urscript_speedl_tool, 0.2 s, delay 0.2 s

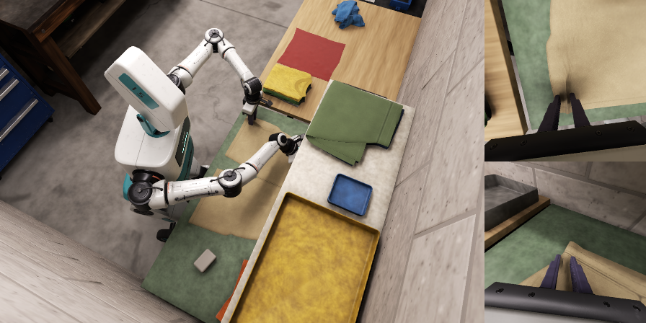R 331 1279 617, 74 67 -7, -9 0 -100, 25. L 39 1284 855, 0 100 0, -43 0 -90, 25. Base. Camera 1298, -1 90 44, 100 1 0

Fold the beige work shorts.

speedl(in_tool([-0.004, 0.000, 0.003, 0.00, 0.00, -0.02]), a=5) # right
rq_move(216) # right
speedl(in_tool([0.000, 0.000, 0.004, 0.02, 0.00, 0.04]), a=5) # left
rq_move(216) # left
set_base([0.000, 0.000, 0.00])
